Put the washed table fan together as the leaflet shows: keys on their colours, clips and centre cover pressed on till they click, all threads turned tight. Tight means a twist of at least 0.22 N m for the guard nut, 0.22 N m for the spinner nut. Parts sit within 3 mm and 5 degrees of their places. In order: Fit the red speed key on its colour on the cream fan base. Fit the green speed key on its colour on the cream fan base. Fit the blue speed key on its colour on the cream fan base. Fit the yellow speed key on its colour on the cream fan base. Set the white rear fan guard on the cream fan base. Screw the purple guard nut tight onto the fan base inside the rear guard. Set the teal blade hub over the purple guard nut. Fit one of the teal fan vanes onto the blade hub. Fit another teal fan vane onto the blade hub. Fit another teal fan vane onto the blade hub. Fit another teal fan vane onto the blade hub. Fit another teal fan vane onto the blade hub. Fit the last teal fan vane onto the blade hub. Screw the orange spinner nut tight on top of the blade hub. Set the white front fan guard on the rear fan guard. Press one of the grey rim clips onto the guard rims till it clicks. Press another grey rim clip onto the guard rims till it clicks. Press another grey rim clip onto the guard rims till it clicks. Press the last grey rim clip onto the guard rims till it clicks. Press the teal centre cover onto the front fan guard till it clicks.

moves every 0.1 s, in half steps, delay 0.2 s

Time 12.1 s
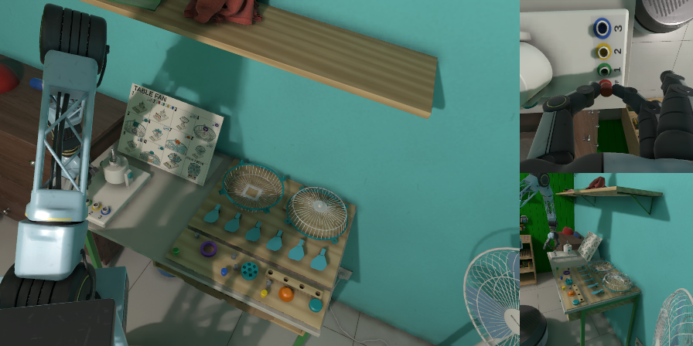C546 R371765469499600496456496410015t500479675i530599675m500518677r470599675e416600426

hold
hold
R500500500
hold
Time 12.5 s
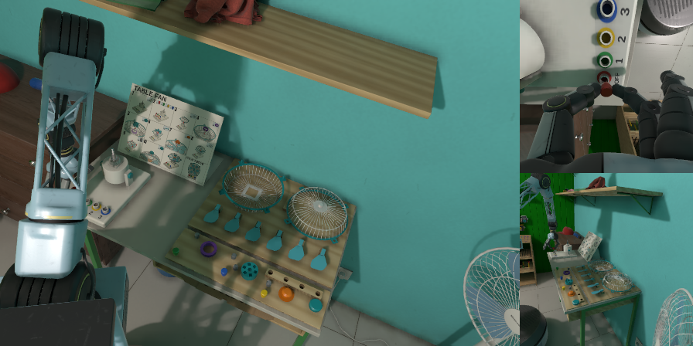C546 R368767470499600496460496409015t500479675i530599675m500518677r470599675e415602428

R500500500
hold
hold
R500498500
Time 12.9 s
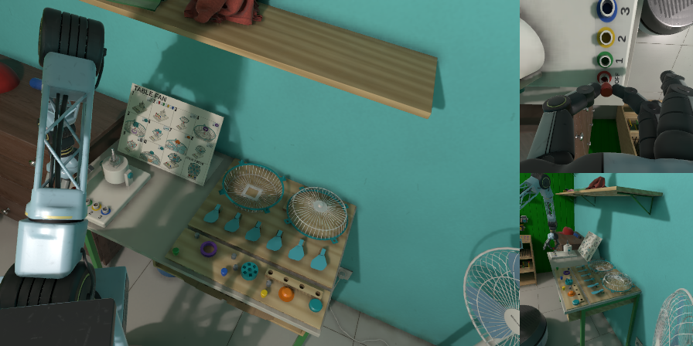C546 R368767470499600496460496409015t500479675i530599675m500518677r470599675e415602428

hold
hold
hold
R503516503499500501500
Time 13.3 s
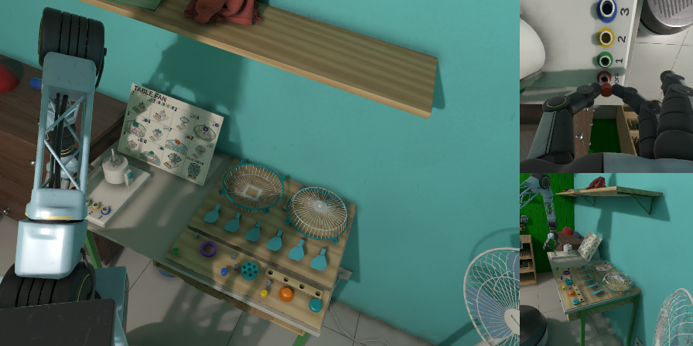C546 R368767470499600496459496409015t500479675i530599675m500518677r470599675e415602428

R504530504
R504534504
R501524501
R500512500501500501500
hold
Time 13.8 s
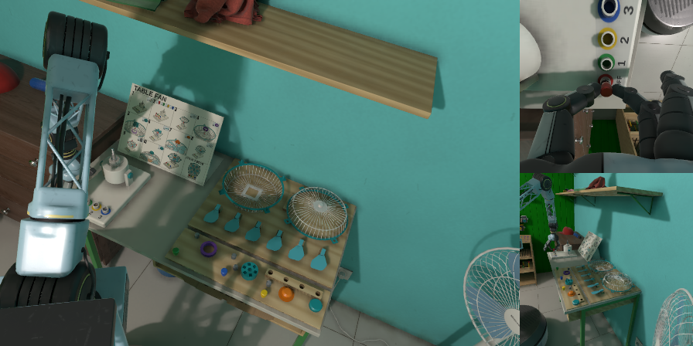C546 R369772471499600495460495409015t500479675i530599675m500518677r470599675e415606431

hold
R500490500e494492494
R500482500
R500482500
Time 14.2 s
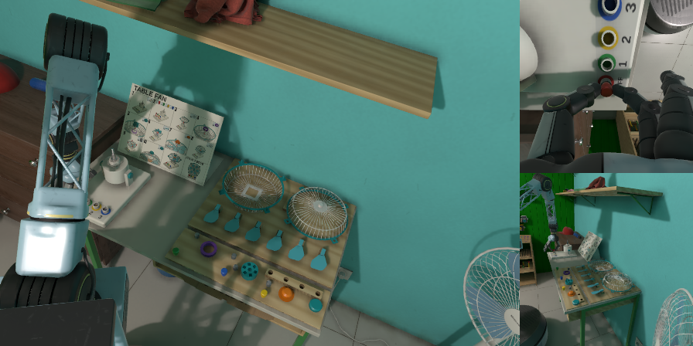C546 R369773471498600496460495409015t500480675i530599675m500518677r470599675e414605431

hold
hold
hold
hold
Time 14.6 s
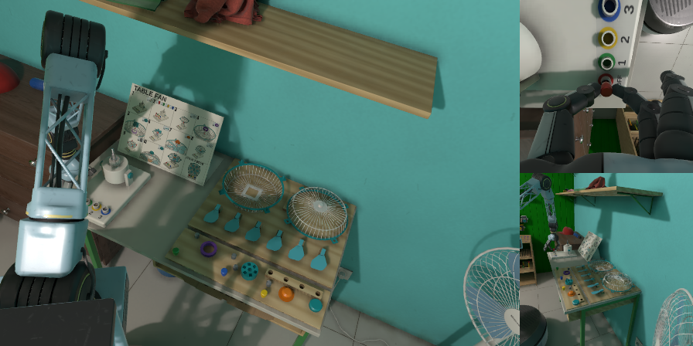C546 R369770471498600496460495409015t500479675i530599675m500518677r470599675e415604430

hold
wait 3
R497508500
R496514499
R499516499
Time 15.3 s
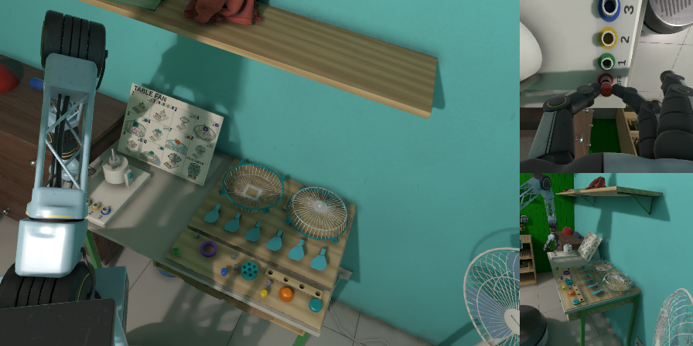C546 R369770471498600496460495409015t500479675i530599675m500518677r470599675e414604430

R500510500
hold
hold
R499502499
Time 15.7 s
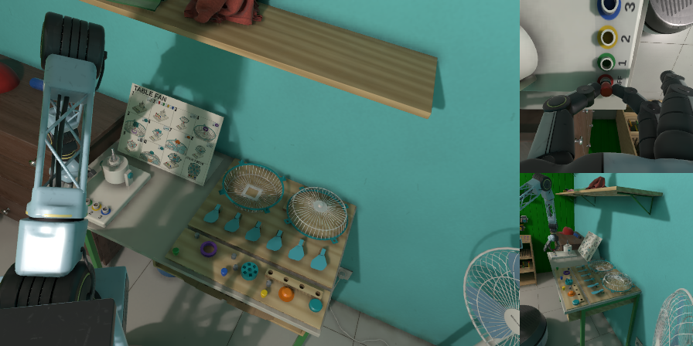C546 R369773471498600496460495409015t500480675i530599675m500518677r470599675e413606431

hold
hold
R497492500
R499484501
R500484500
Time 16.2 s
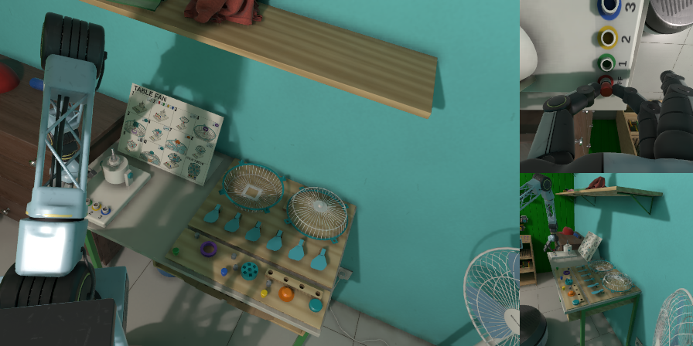C546 R369772471498600496460495409015t500479675i530599675m500518678r470599675e414605431

R500486500501500499500
hold
hold
hold
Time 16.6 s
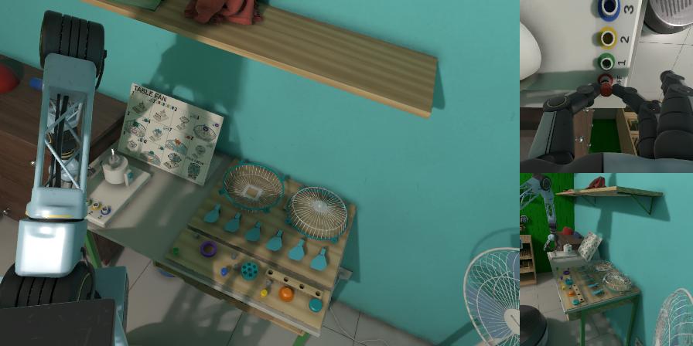C546 R368770471499600496460496409015t500479675i530599675m500518678r470599675e413604430

hold
R500508500
R500516500499500501500
R500516500
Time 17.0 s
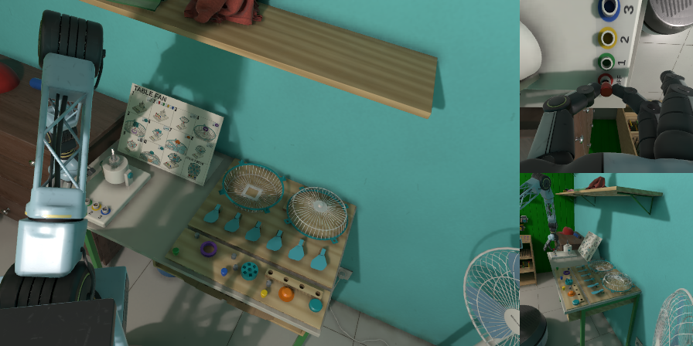C546 R368771471499600496460496409015t500479675i530599675m500518678r470599675e413604430

R500512500
hold
hold
hold
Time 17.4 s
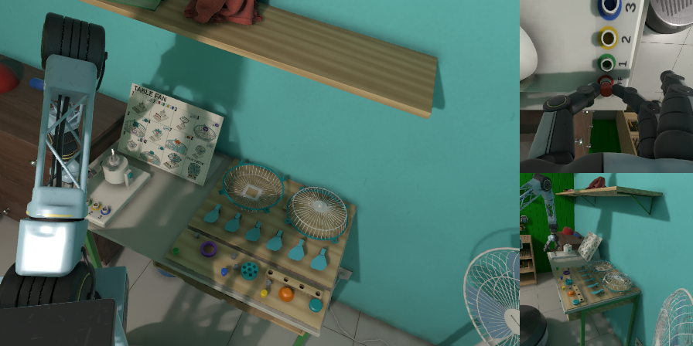C546 R369773471498600496460495409015t500479675i530599675m500518677r470599675e413606431

R500494500
R500484500
hold
R499488499
hold
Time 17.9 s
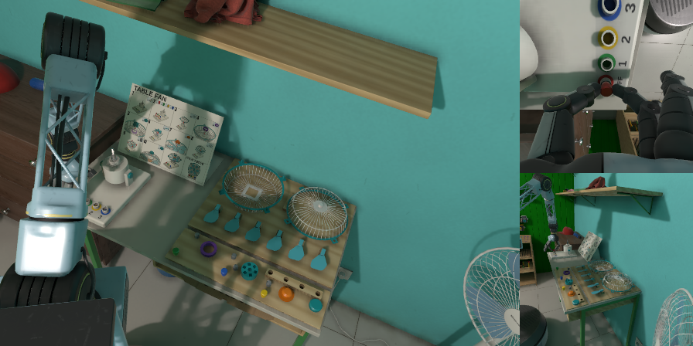C546 R369772471498600495460495409015t500479675i530599675m500518678r470599675e414605431

R500496500
hold
hold
R500506500
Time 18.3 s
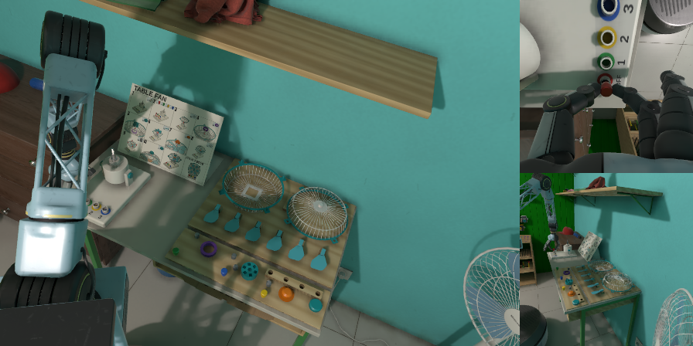C546 R368771471498600496460495409015t500479675i530599675m500518678r470599675e414604430

R500512500
R500514500
R501512499
hold
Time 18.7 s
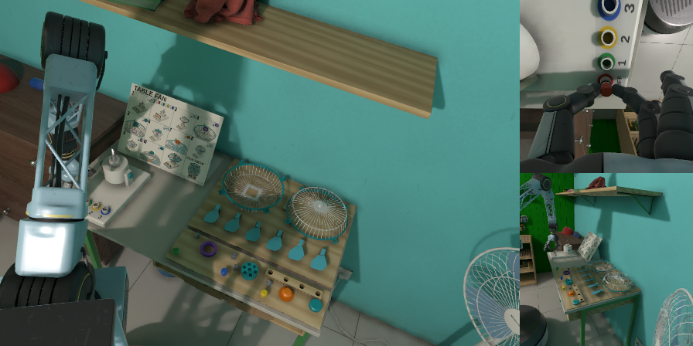C546 R368773471498600495460495409015t500479675i530599675m500518678r470599675e414605431

hold
hold
R500494500
R497484500
hold
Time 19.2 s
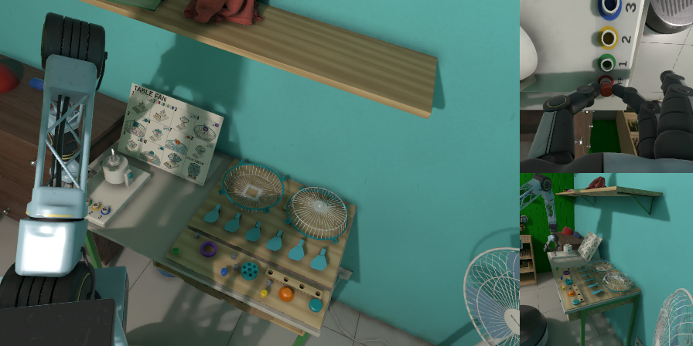C546 R369773471498600496460495409015t500479675i530599675m500518678r470599675e414605431

R497488500
hold
hold
hold
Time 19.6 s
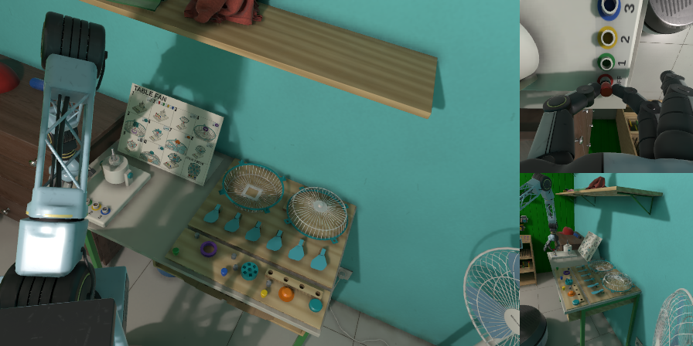C546 R368771471498600496460495409015t500479675i530599675m500518678r470599675e414604430

R504506501
R504512501501502499500
R503516503
R500512500
